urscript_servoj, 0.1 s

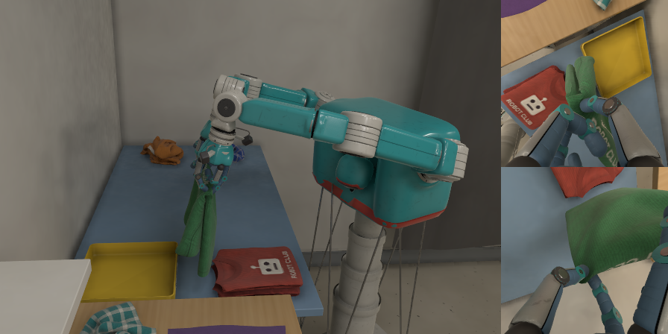R joints 105 28 -70 65 87 -98 57, 566 -66 321, 24 -9 -97, 97 3 24, 1, tips 0 -2 122, 98 0 106, 0 13 125, -98 0 106. L joints 110 27 -86 46 -74 83 43, 626 75 321, 24 -8 -97, 97 3 24, 3, tips 0 2 119, -17 0 79, 0 -15 126, -99 0 106. Torso joints 423. Base. Camera 990 983 786, -43 -82 -38, -89 45 4
servoj([1.8239, 0.4839, -1.2184, 1.1270, 1.5152, -1.7095, 0.9883]) # right
rq_move(253) # right
set_thumb([0.000, -0.002, 0.122]) # right
set_index([0.098, 0.000, 0.106]) # right
set_middle([0.000, 0.013, 0.125]) # right
set_ring([-0.098, 0.000, 0.106]) # right
servoj([1.9154, 0.4642, -1.4941, 0.8073, -1.2971, 1.4410, 0.7546]) # left
rq_move(248) # left
set_thumb([0.000, 0.002, 0.119]) # left
set_index([-0.017, 0.000, 0.079]) # left
set_middle([0.000, -0.015, 0.126]) # left
set_ring([-0.099, 0.000, 0.106]) # left
set_torso([0.423])
set_base([0.000, 0.000, 0.0000])

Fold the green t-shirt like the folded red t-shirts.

rq_move(255) # right
set_thumb([0.000, 0.007, 0.117]) # right
set_middle([0.000, 0.002, 0.120]) # right
rq_move(255) # left
set_thumb([0.000, 0.000, 0.117]) # left
set_index([-0.017, 0.000, 0.080]) # left
set_middle([0.000, -0.009, 0.124]) # left
set_ring([-0.098, 0.000, 0.106]) # left
